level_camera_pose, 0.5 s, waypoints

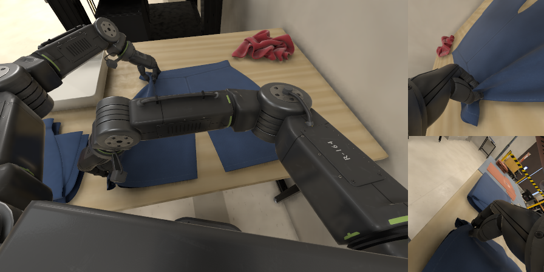R -238 409 146, 0 100 0, -99 0 -10, 0, tips 10 29 105, 18 39 104, 2 40 106, -11 38 102, -23 40 92. L -200 447 530, 0 100 0, -97 0 -22, 0, tips 13 -31 105, 18 -44 106, 1 -43 105, -11 -39 102, -24 -73 92. Base. Head 8 58. Camera 461, 0 85 53, 100 0 0
R440602287500600500401500490000t500500500i500500500m500500500r500500500l500500500 L450612382500600500403500478000t500500500i500500500m500500500r500500500l500500500 B500500500 E500500

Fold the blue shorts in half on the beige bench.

R444594287500600500401500490000t507538479i496481489m503488493l500501500 L452604383499600503403500475000t505463478i498521489m503509495r500501499l501500500 E501500
